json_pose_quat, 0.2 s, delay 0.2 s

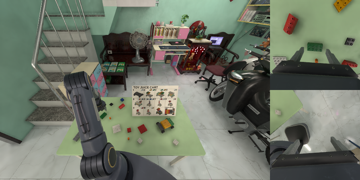R 221 -440 1016, 0 0 -100, -10 -99 -1, 110. L 359 510 775, 0 -1 -100, 99 -14 0, 78. Base. Camera 48 34 1505, 67 30 -68, 40 -91 0
{"right": {"position": [0.221, -0.440, 1.016], "rotation": [0.003, -0.999, 0.052, -0.002], "gripper": 0.110}, "left": {"position": [0.359, 0.510, 0.775], "rotation": [0.002, 0.756, 0.655, -0.002], "gripper": 0.078}, "base": [0.000, 0.000, 0.000]}

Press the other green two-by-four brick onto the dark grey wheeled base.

{"left": {"position": [0.359, 0.509, 0.743], "rotation": [0.002, 0.756, 0.654, -0.002]}}
